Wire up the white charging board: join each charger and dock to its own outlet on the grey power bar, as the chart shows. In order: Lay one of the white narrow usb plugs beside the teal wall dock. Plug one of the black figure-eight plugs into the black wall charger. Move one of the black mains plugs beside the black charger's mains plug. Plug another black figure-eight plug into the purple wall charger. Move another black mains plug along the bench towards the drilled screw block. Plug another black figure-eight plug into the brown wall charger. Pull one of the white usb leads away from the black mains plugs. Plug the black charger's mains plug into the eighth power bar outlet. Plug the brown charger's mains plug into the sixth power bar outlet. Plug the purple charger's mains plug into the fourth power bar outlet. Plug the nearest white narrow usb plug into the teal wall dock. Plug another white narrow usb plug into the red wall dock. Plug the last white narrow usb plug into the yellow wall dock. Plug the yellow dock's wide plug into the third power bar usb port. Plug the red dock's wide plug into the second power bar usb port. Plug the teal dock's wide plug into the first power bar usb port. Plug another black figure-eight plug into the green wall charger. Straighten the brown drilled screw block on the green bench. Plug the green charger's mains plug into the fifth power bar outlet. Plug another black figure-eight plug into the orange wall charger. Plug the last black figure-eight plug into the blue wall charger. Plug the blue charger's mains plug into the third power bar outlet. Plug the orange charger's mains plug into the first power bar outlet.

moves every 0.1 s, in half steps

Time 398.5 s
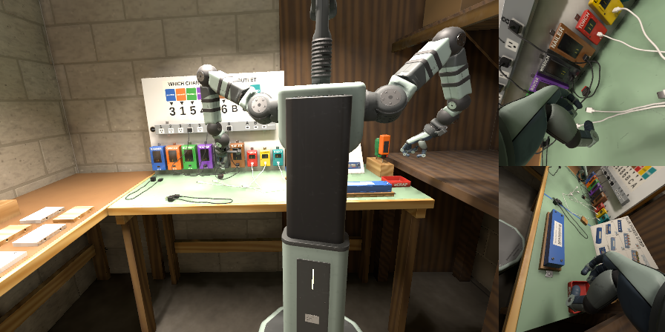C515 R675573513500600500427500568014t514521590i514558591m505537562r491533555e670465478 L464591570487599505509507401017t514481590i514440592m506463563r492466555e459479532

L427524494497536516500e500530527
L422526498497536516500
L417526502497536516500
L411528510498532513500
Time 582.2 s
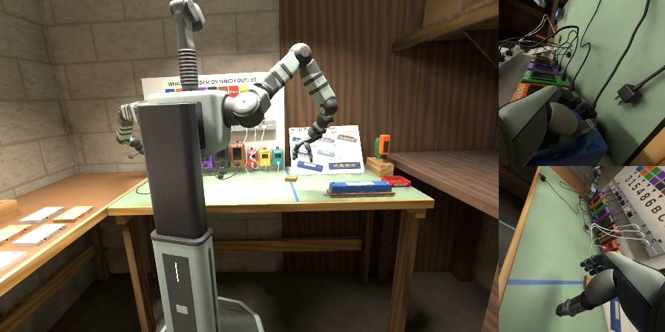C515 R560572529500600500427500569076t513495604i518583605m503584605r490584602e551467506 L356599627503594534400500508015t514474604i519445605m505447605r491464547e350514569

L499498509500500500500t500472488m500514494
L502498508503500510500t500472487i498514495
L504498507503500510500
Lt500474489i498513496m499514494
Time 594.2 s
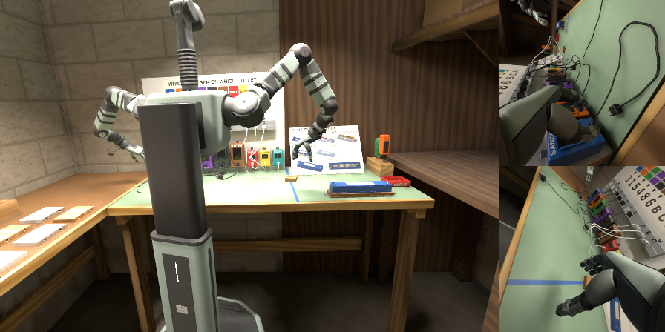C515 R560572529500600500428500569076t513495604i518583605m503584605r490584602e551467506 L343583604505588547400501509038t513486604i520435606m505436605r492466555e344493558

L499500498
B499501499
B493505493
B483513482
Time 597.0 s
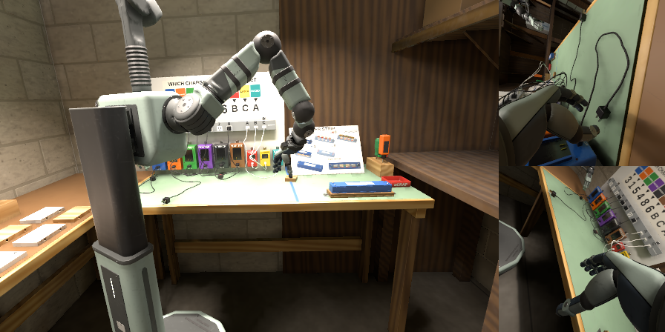C515 R530572477500600500448500585076t513495604i518583605m503584605r490584602e516467457 L343596611516593534410500543038t513486604i520435606m505436605r492466555e329505563

L512552523488512508500
L511538517492510505500
L509526511495506503500
L505512504
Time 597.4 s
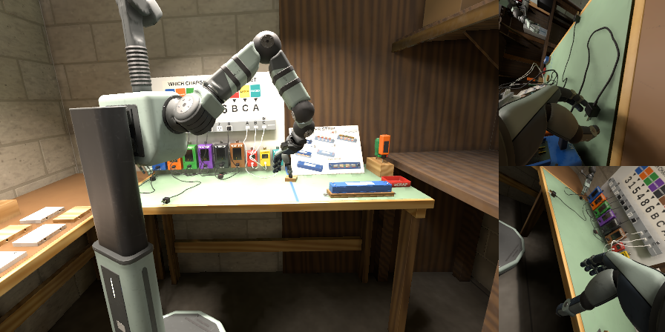C515 R530572477500600500448500585076t513495604i518583605m503584605r490584602e516467457 L344604614515595527412500548038t513486604i520435606m505436605r492466555e329517564

hold
L502498499
L502498499500500500500
L501498497
L502498496502500499500
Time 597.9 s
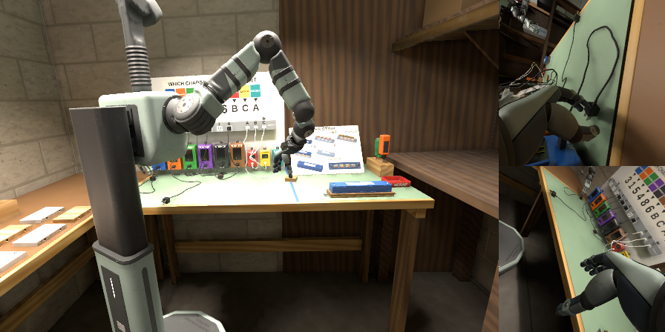C515 R530572477500600500448500585076t513495604i518583605m503584605r490584602e516467457 L344605614515595527413500548038t513486604i520435606m505436605r492466555e329518564

L508500495511500495500
L515502493521498489500
L516502492528498484500
L517502489528498484500
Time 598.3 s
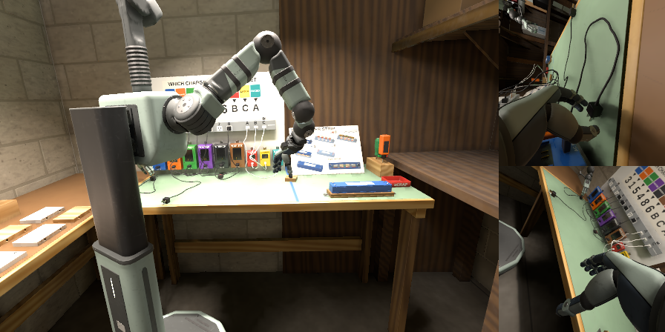C515 R530572477500600500448500585076t513495604i518583605m503584605r490584602e516467457 L347605614521590539412500548038t513486604i520435606m505436605r492466555e328516563

L517502489528498484500
L518502491528498484500
L518504491529498486500
L519508493527498487500
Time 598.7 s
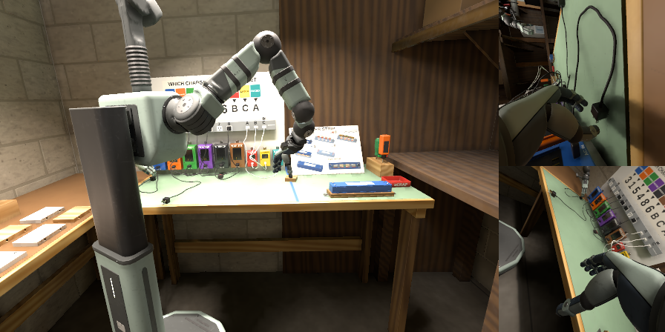C515 R530572477500600500448500585076t513495604i518583605m503584605r490584602e516467457 L350606613528579554411500546038t513486604i520435606m505436605r492466555e327516562

L510522493516500492500
L504534495507500496500m500499501
L501532497
L499520498m500499500
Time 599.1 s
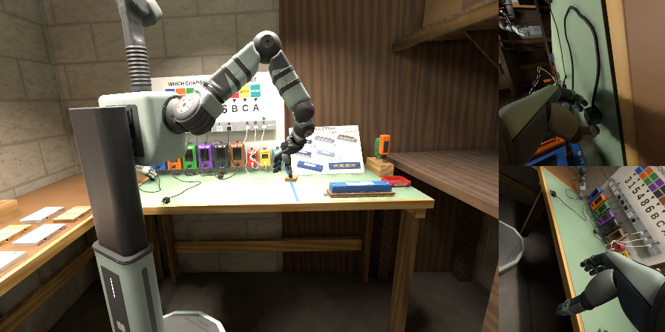C515 R530572477500600500448500585076t513495604i518583605m503584605r490584602e516467457 L352611613532572562411500546038t513486604i520435606m505435606r492466555e326524561

L501508497
hold
hold
hold
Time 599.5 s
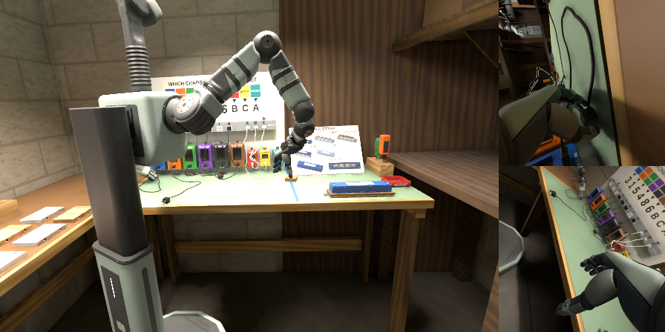C515 R530572477500600500448500585076t513495604i518583605m503584605r490584602e516467457 L352613612532572562411500546038t513486604i520436606m505435605r492466555e326525560

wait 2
Lt500497500i500504500m500503500
Lt500493500i500507500m500507500
Lt500490500i500511500m500510500
Lt500491500i500506500m500505500
Lt500497500i500506500m500505500
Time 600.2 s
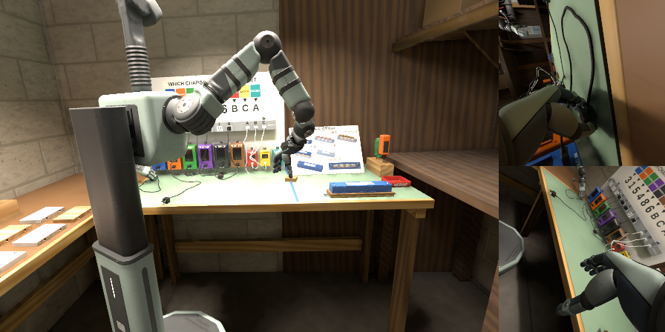C515 R530572477500600500448500585076t513495604i518583605m503584605r490584602e516467457 L352613612532572562411500546023t513478604i520443606m505443605r492466555e326525560

Lt501494499i500506499m500504499
Lt502477492i498515495m499513495r500500498
Lt505463482i497522491m499519491
Lt504464483i497520492r500500497
Lt503472488i498516494m499514494
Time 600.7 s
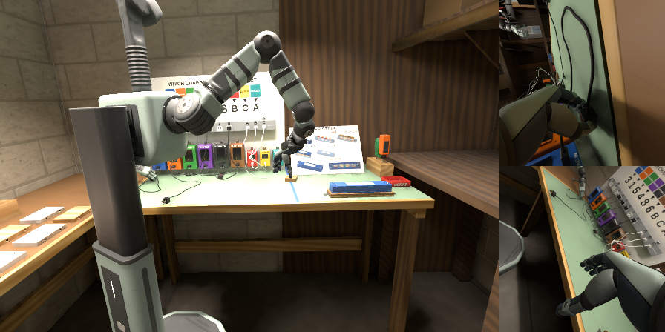C515 R530572477500600500448500585076t513495604i518583605m503584605r490584602e516467457 L352613613532572562411500546019t513477604i519446605m506445605r492466553e326525560

Lt502477492i499514496m499511496r500500498
Lt502479493i499513496r500500498
L497492499t502482495i499512497m499510497r500500498
L494484499t502484495i499511497m499509497r500500498
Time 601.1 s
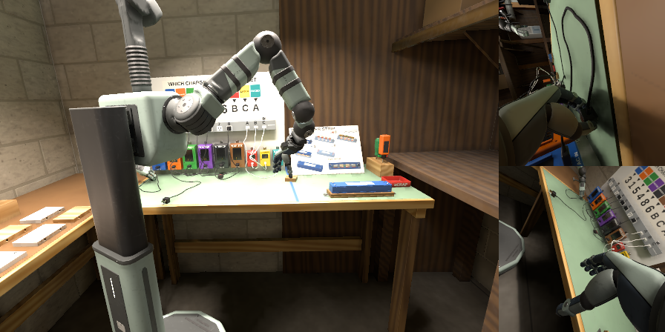C515 R530572477500600500448500585076t513495604i518583605m503584605r490584602e516467457 L352612613532572562411500546020t512478605i520446606m506446605r492466550e326525560

L484472498t501486497i499509498m499508498r500500498
L471460492t501488497i499508498m500506498r500500498
L469450485i499507498
L480444480t501489498m500505498r499499499
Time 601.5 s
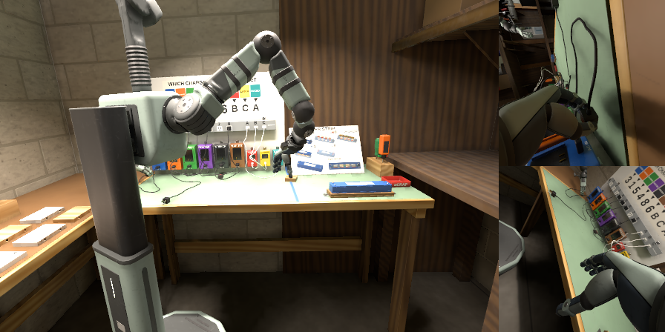C515 R530572477500600500448500585076t513495604i518583605m503584605r490584602e516467457 L347605612532572562411500546020t512479605i520446606m506446606r492466548e323518559

L491440479t501490498i500506498
L505430478
L518414476498498501500r500499500e526408511
L537408481498494501500e532390501
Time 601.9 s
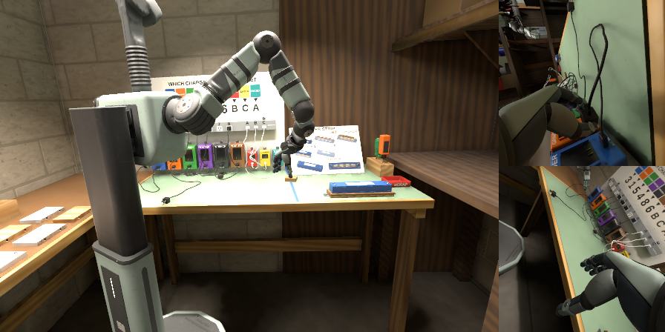C515 R530572477500600500448500585076t513495604i518583605m503584605r490584602e516467457 L349588607531572562411500545021t512480605i521447606m506446605r491465548e327503562

L558416486500492500500t501487497i499507498e543398501
L576428496500492500500t501488497i499506498e559414507
L590440506500490500500t501490498i499505499
L596444512497488499500
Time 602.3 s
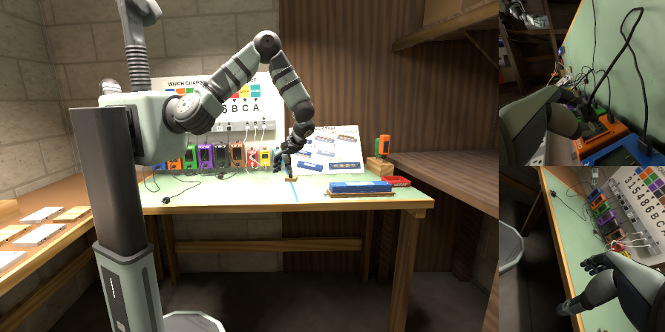C515 R530572477500600500448500585076t513495604i518583605m503584605r490584602e516467457 L365574607526572564407500538021t512480605i521447606m506446605r491464548e338484562

L592442514497488499500t501489498i499506499
L582432513498484501500
L572420515500480500500
L566414510500476500500t501490498i499505498m499504499
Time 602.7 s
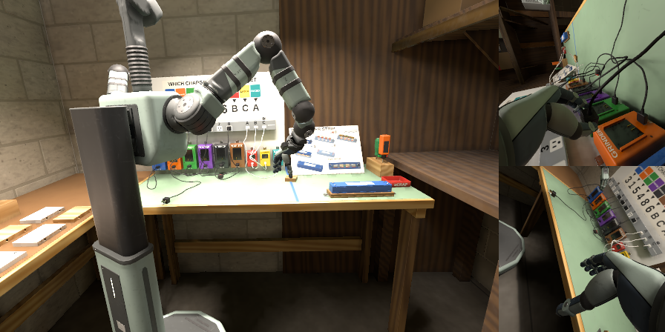C515 R530572477500600500448500585076t513495604i518583605m503584605r490584602e516467457 L381560611517573566403500526021t512480605i521447606m506446605r491464548e352469559

L568412502497472499500t501491498r500500501e583426451
L566422510497472499500t501492498m500503499
L560438530497476499500r500501502
L545460547500484500500t501490498m500504499
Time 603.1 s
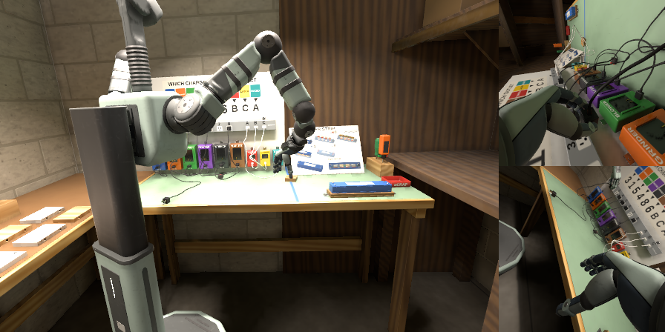C515 R530572476499600500448500585076t513495604i518583605m503584605r490584602e516467457 L394545615505574567400500508021t512480605i521447606m506446606r491465549e368457550

L523480554500492500500t501488497i499506498m499505498
L504494543t501486497i499507498m499506498r500499499
Lr500499498
L497498502t501486497
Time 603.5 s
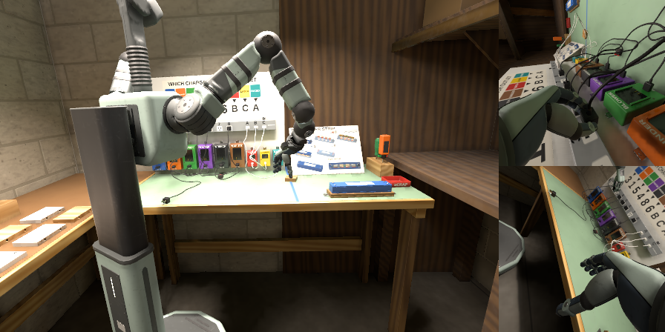C515 R530572477500600500448500585076t513495604i518583605m503584605r490584602e516467457 L396544623504575566400500506020t512480605i521447606m505446606r491464549e371458551

Lr500499498
hold
Lt501487497
hold
